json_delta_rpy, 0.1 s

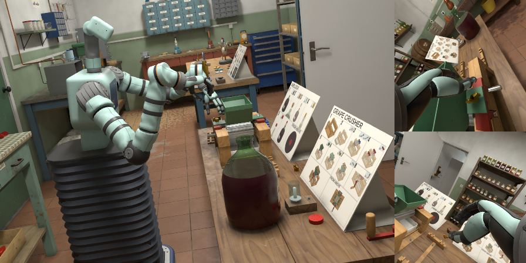R 485 -328 1122, 32 40 -86, 92 8 38, 25, tips 13 20 104, 20 58 105, 5 59 105. L 538 17 974, 10 5 -99, -49 87 0, 36, tips 51 -44 95, 22 -95 100, 5 -90 108. Base. Camera 416 -1802 1409, 1 96 -27, 99 -6 -15

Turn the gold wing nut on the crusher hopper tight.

{"right": {"position": {"x": -0.4, "y": 0.1, "z": 0.2}, "grip": 0.31}, "left": {"position": {"x": -0.3, "y": 0.1, "z": 0.2}, "grip": 0.29, "thumb": {"thumb_x": -7.1, "thumb_y": -4.8, "thumb_z": -3.9}, "index": {"index_x": 0.8, "index_y": -2.2, "index_z": -2.1}}}
